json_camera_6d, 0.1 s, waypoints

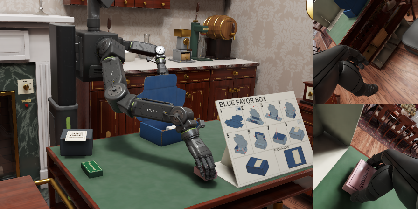R 164 225 1200, 10 96 28, 48 20 -85, 65, tips 13 3 105, 18 80 106, 4 80 106, -10 80 102, -23 78 90. L 22 -142 2244, -5 95 30, -26 -31 92, 45, tips 12 -11 104, 18 -68 105, 3 -69 106, -11 -68 102, -23 -70 92. Base. Camera 556, 4 -97 -26
{"right": {"position": [0.164, 0.225, 1.200], "rotation": [0.869, -0.223, 0.442, 0.484, 0.196, -0.853], "gripper": 0.065, "thumb": [0.013, 0.003, 0.105], "index": [0.018, 0.080, 0.106], "middle": [0.004, 0.080, 0.106], "ring": [-0.010, 0.080, 0.102], "little": [-0.023, 0.078, 0.090]}, "left": {"position": [0.022, -0.142, 2.244], "rotation": [-0.965, 0.028, -0.261, -0.257, -0.307, 0.917], "gripper": 0.045, "thumb": [0.012, -0.011, 0.104], "index": [0.018, -0.068, 0.105], "middle": [0.003, -0.069, 0.106], "ring": [-0.011, -0.068, 0.102], "little": [-0.023, -0.070, 0.092]}, "base": [0.000, 0.000, 0.000]}

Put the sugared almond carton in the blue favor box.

{"right": {"position": [0.144, 0.170, 1.231], "rotation": [0.757, -0.267, 0.597, 0.647, 0.174, -0.742], "gripper": 0.050, "thumb": [0.014, 0.034, 0.101], "index": [0.017, 0.063, 0.107], "middle": [0.004, 0.071, 0.105], "ring": [-0.011, 0.075, 0.102], "little": [-0.023, 0.078, 0.090]}, "left": {"position": [0.022, -0.142, 2.244], "rotation": [-0.966, 0.026, -0.257, -0.253, -0.304, 0.918], "gripper": 0.044, "thumb": [0.013, -0.011, 0.104], "index": [0.018, -0.067, 0.105], "middle": [0.004, -0.069, 0.106], "ring": [-0.011, -0.068, 0.102], "little": [-0.023, -0.070, 0.092]}, "base": [0.000, -0.001, 0.001]}
